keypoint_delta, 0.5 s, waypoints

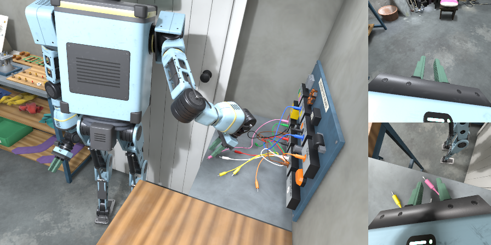R 215 760 873, -52 85 -8, -15 0 99, 34. L -606 1094 994, -33 55 -77, -84 20 50, 22. Base. Camera 1598, 6 58 82, 99 -11 0

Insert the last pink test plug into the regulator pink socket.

R501523500500499499500499499 L500500500 B500500500
